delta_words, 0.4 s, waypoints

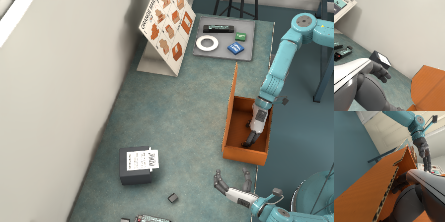R 252 1297 826, -35 94 5, -24 -4 -97, 78, tips 11 -1 124, 20 92 125, 4 93 125. L 161 1201 617, -11 17 98, 99 0 11, 74, tips 15 -2 124, 21 -91 125, 4 -92 125. Base. Camera 2114, -4 80 59, 100 5 0

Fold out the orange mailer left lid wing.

R left 1 down 15 away 3 tipright 1 close 15t509505501i501501500 L left 69 down 9 away 18 tipaway 0 close 1t500500500i500500500m500500500 B500500500
